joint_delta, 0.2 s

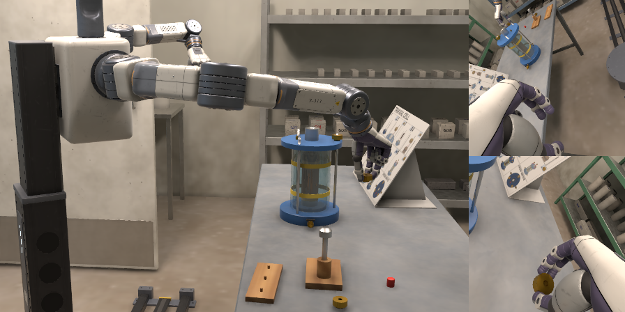R joints 97 76 -107 78 105 -45 -19, 586 -523 197, 0 0 -100, 97 25 0, 23, tips 15 27 124, 24 65 125, 7 66 125, -10 43 56, -22 42 51. L joints 110 53 -114 45 140 -102 -101, 565 457 332, 0 0 -100, 11 99 0, 39, tips 15 -20 125, 23 -73 125, 7 -74 125, -10 -40 66, -21 -39 59. Torso joints 734. Base. Camera -369 -1624 577, 46 86 -23, 88 -47 0

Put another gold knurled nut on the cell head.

R522463513498606424322486t501514497i499493498m500493498r500500500l500500500 L499499500498500499499499t500500500i500500500m500500500r500500500l500500499 B500500500
